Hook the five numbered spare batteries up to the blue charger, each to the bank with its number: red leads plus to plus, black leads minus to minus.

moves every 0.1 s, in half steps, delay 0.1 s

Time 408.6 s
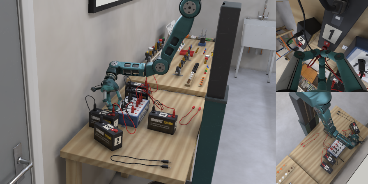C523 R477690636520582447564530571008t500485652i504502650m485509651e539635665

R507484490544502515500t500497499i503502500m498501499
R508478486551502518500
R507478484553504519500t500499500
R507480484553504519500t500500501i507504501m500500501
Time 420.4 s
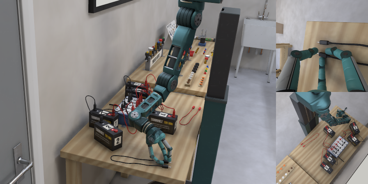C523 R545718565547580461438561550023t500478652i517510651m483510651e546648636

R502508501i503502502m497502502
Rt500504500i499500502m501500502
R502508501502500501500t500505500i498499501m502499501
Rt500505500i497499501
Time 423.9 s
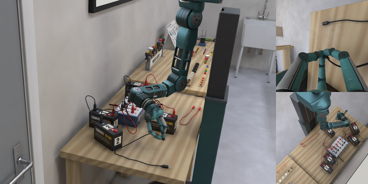C523 R541697589541583462444556561004t500496649i512507651m488507651e563654656

R481428583507544490500t500499500i482496490m518495490
R480432585508552486500i482496490m518496490
R478436584507558484500t500499501i483497491m518496491
R476442581509562480500i483497491m518496490
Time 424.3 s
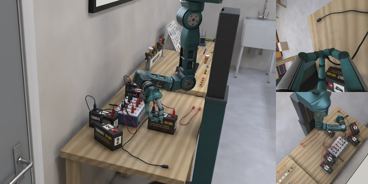C523 R536680608532582452474556578005t500496649i512507651m488507651e579653660

R471450577510562478500i482497491m518496490
R468458573510562478500i482497491m518496490
R463466574510562478500i482497490m518496490
R460474576512562477500i482497490m518496490
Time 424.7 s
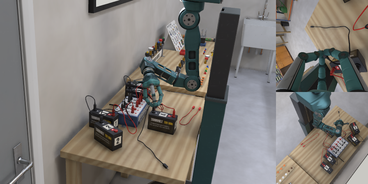C523 R530670624521581445519552583005t500496650i512507651m488507651e582652654

R458480582513562475500i482497490m518496490
R455484587513560475500i482497490m518496490
R452490595515560476500i482497491m518496490
R450496598518558475500i482497491m518496490
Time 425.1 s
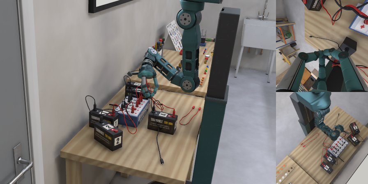C523 R521666641511583445560539570005t500496650i512507651m488507651e575653653

R450500600522554475500i482497491m518496490
R446504599524550475500i482497491m518496490
R439508595530544476500i482497491m518496490
R432516586535536474500i482497491m518496490
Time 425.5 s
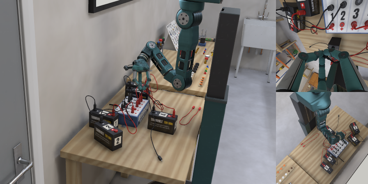C523 R512666659507588453585520549005t500496650i512507651m488507651e567654659

R422524573543526471500i482497491m518496490
R420530552550516470500i482497491m518496490
R429538532557502468500i482497491m518496490
R447546516557490468500i482497491m518496490
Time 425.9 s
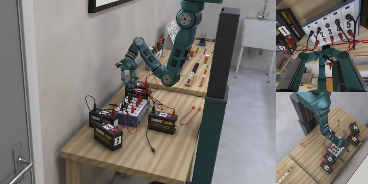C523 R496672676521596481594485531005t500496650i512507651m488507651e548651667

R469550511554480467500i482497490m518496490
R486552511550474465500i482497490m518496490
R501552513545468463500i482497490m518496490
R508552508538464464500i482497491m518496490
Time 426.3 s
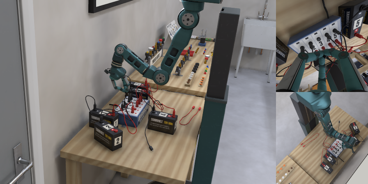C523 R491683680545587521581451532005t500496650i512507651m488507651e539649662

R504546495527462468500i482497491m518496490
R501536487518466475500i482497491m518496490
R502528490510480487500i482497491m518496490
R502520496i482497491m518496490
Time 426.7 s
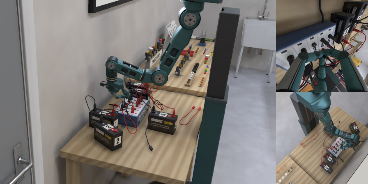C523 R492691680553570548559429538005t500496650i512507651m488507651e537648658

Ri482497491m518496490
Ri482497491m518496490
Ri482497491m518496490
Ri482497491m518496490
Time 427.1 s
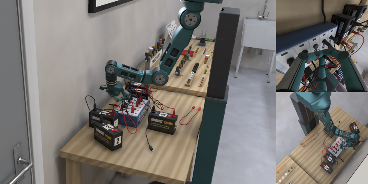C523 R492693680553570549559429538005t500496650i512507651m488507651e538648658

Ri482497491m518496490
Ri482497491m518496490
R502504501497500501500i482497491m518496490
R501514503495500502500i482497491m518496490
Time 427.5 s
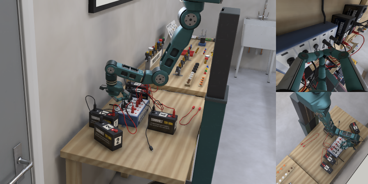C523 R492693679553570549559429538005t500496650i512507651m488507651e538648658

R501522503494500504500i482497491m518496490
R500522500i482497491m518496490
R500518500i482497491m518496490
R500512500i482497490m518497490
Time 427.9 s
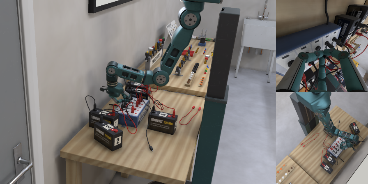C523 R492696680551572546560431540005t500496650i512507651m488507650e539649659

Ri482497491m518497491
R500504500t500507496i486492493m513492493
R500502500
R502504501
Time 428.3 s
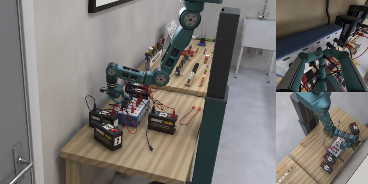C523 R492697680551572546560431540004t500497649i512507651m488507651e539649659

R502506501i486492492
R502506501
R502506501
hold
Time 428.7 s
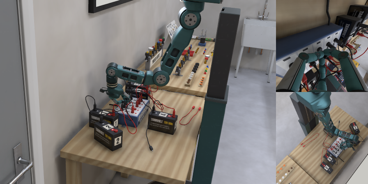C523 R492698680551572547560431540003t500498648i512507651m487507651e539649659

hold
R501500503t500504498i487492493
Rt500497500i493496496m508496496
R500500500t500487503i501501500m499500500
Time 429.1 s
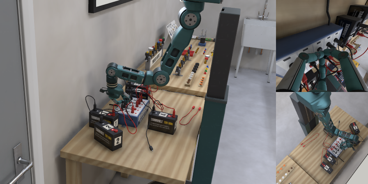C523 R492698680551572547560431540003t500498649i512507651m487507651e539649659

R500498500497500501500t500483504i505503502m496502502
R502490501485496515500t500485504i505503502m495503502
R507484505470494528500i505503501
R510480507462494536500t500498500i502501500
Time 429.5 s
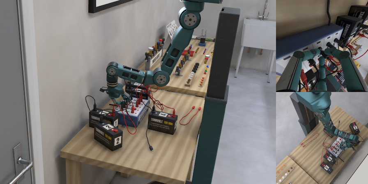C523 R492697679545579542564439546021t500481653i516509653m484509652e544650660

R511480509462494536500m499500500
R511480509462492536500
R509480508462492536500
R509482508462494538500
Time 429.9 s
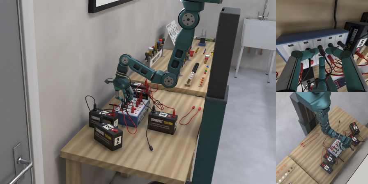C523 R494693681520596519573472562023t500481652i518510653m482510653e556653662

R511484509465494535500
R508490506478496521500
R503496503492498508500
hold
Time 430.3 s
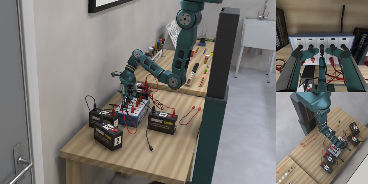C523 R495690682500600500574499567023t500481652i518510653m482510653e562653662

hold
Rt500502500i497499500m503498500
Rt500504500i496497500m505497500
Rt500504500
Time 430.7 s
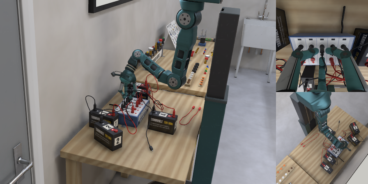C523 R495690682500600500574500568021t500482652i517510653m483510653e562653662

R501500498t500504500i495497500m505497500
Rt500504500i495497500m505497500
R500500500t500504500i495497500m505497500
Rt500504500i495497499m505497499
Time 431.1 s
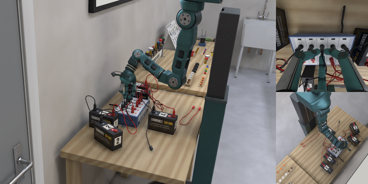C523 R495690681500600500574500568009t500487652i511506653m489506653e562653662

Rt500504500i495497499m505497499
Rt500504501i495497500m505497500
R500506500t500505500m505497500
R500512500t500505500i494497499m506496499
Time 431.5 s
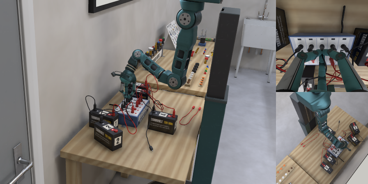C523 R495690682500600500574500568002t500491653i508505654m492505654e562653662

R501518498t500506499i498499498m502499498
R500520500t500507499
R500522500t500505497i492495496m508495496
R500522500t500507496i488493494m513493494
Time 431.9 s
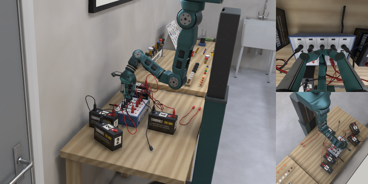C523 R495691681500600500574500568000t500494653i509505654m491505654e562653662

R500522500t500508495i484491492m516491492
R502522501i485491491
R502520501
R502524501
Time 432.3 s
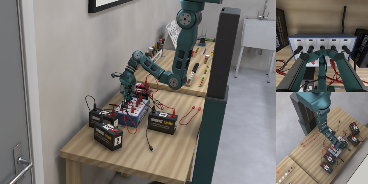C523 R495692681499600500574500568000t500495653i507504654m493504653e562653662

hold
R500526500
hold
hold
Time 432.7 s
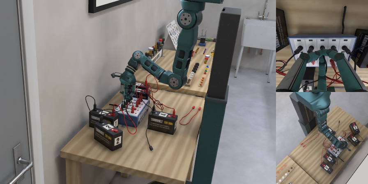C523 R495692681499600500574500568000t500495653i507504654m493504653e562653662

hold
R497502501t500507495i488493492m512493493
R498502499t500497498i497498496m503498497
R498502499500500500500t500488499i508504498m492505499
R503500499t500485501i512507500m488507500
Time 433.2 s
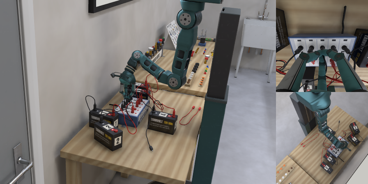C523 R494692681501600500574499567000t500492652i507504653m493504652e562654662

R503492499t500488501i512507500m487507501
R503482499i508504501m489506501
R500466500i503502500m492504500
R497450501
